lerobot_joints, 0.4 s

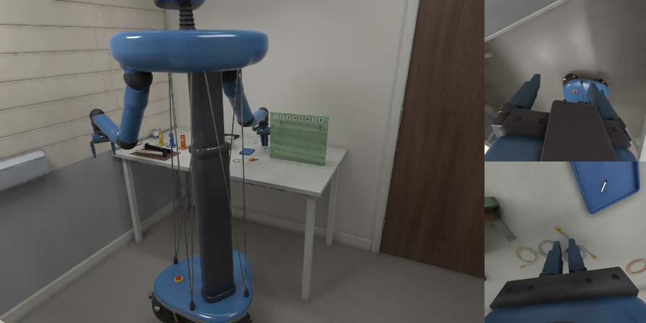R joints 53 32 59 -4 -89 17, 397 -663 46, -3 -6 -100, 94 33 -5, 16. L joints 15 25 86 0 -111 -15, 560 349 134, 0 0 -100, 0 -100 0, 94. Torso joints 704. Base. Camera -1305 552 716, 80 -48 -36, -52 -85 -2
{"right_j1.pos": 53.3, "right_j2.pos": 31.9, "right_j3.pos": 59.2, "right_j4.pos": -3.6, "right_j5.pos": -89.3, "right_j6.pos": 17.2, "right_grip.pos": 17, "left_j1.pos": 15.5, "left_j2.pos": 25.4, "left_j3.pos": 85.9, "left_j4.pos": 0.0, "left_j5.pos": -111.3, "left_j6.pos": -15.5, "left_grip.pos": 100, "t1.pos": 703.8, "forward.pos": 0.0, "left.pos": 0.0, "turn_left.pos": 0.0}

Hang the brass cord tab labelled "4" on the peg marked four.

{"right_j1.pos": 55.4, "right_j2.pos": 27.3, "right_j3.pos": 67.1, "right_j4.pos": 2.0, "right_j5.pos": -87.8, "right_j6.pos": -16.4, "right_grip.pos": 17, "left_j1.pos": 15.5, "left_j2.pos": 25.5, "left_j3.pos": 85.8, "left_j4.pos": 0.0, "left_j5.pos": -111.3, "left_j6.pos": -15.5, "left_grip.pos": 100, "t1.pos": 703.8, "forward.pos": 0.3, "left.pos": -0.1, "turn_left.pos": 0.0}
